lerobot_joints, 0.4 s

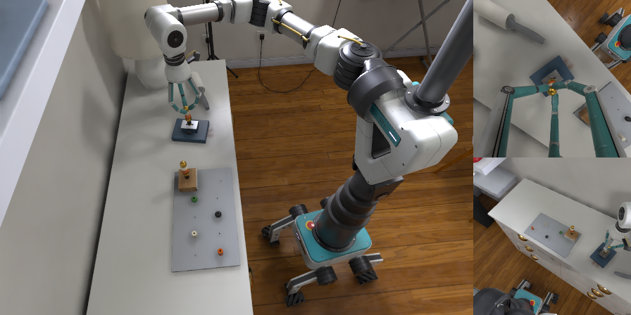R joints 93 71 -77 92 -91 101 108, 523 -406 935, 0 0 -100, -5 100 0, 13, tips 0 -13 197, 12 0 198, -7 11 198. Torso joints 277. Camera 533 337 1689, -14 -54 -83, -96 26 -1
{"j1.pos": 93.5, "j2.pos": 70.7, "j3.pos": -77.4, "j4.pos": 91.6, "j5.pos": -90.8, "j6.pos": 100.8, "j7.pos": 107.6, "grip.pos": 7, "thumb_x.pos": 0.0, "thumb_y.pos": -13.0, "thumb_z.pos": 197.4, "index_x.pos": 12.1, "index_y.pos": -0.3, "index_z.pos": 198.0, "middle_x.pos": -6.6, "middle_y.pos": 11.5, "middle_z.pos": 198.5, "t1.pos": 277.2}

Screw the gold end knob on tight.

{"j1.pos": 93.1, "j2.pos": 70.7, "j3.pos": -76.8, "j4.pos": 91.4, "j5.pos": -90.8, "j6.pos": 100.9, "j7.pos": 121.2, "grip.pos": 12, "thumb_x.pos": 0.0, "thumb_y.pos": 5.0, "thumb_z.pos": 190.4, "index_x.pos": -22.1, "index_y.pos": 0.4, "index_z.pos": 185.0, "middle_x.pos": 10.7, "middle_y.pos": -20.1, "middle_z.pos": 184.4, "t1.pos": 277.3}
